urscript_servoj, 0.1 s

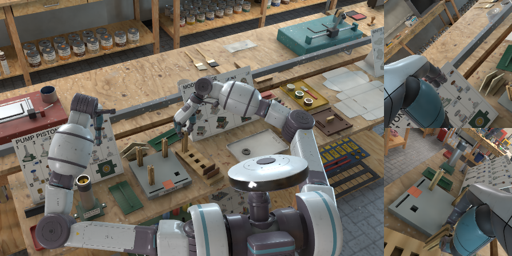R joints 127 14 -82 74 120 -76 -53, 744 162 164, 0 0 -100, -37 93 0, 5, tips 21 39 153, 25 74 155, 9 55 79. L joints 101 79 -33 104 80 -91 20, 661 541 304, 0 0 -100, -100 0 0, 119, tips 22 14 152, 30 -130 154, 6 -130 154. Torso joints 337. Camera -663 388 1449, 74 -14 -66, -16 -99 3
servoj([2.2155, 0.2523, -1.4341, 1.2991, 2.0908, -1.3314, -0.9190]) # right
rq_move(243) # right
set_thumb([0.021, 0.039, 0.153]) # right
set_index([0.025, 0.074, 0.155]) # right
set_middle([0.009, 0.055, 0.079]) # right
servoj([1.7676, 1.3728, -0.5686, 1.8102, 1.4016, -1.5899, 0.3421]) # left
rq_move(0) # left
set_thumb([0.022, 0.014, 0.152]) # left
set_index([0.030, -0.130, 0.154]) # left
set_middle([0.006, -0.130, 0.154]) # left
set_torso([0.337])

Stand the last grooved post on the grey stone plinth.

servoj([2.2476, 0.2770, -1.4571, 1.4368, 2.0787, -1.2471, -0.7775]) # right
rq_move(255) # right
set_thumb([0.024, 0.059, 0.147]) # right
set_index([0.027, 0.056, 0.148]) # right
set_middle([0.009, 0.055, 0.080]) # right
servoj([1.7724, 1.3714, -0.5666, 1.8090, 1.4016, -1.5949, 0.3413]) # left
set_torso([0.335])
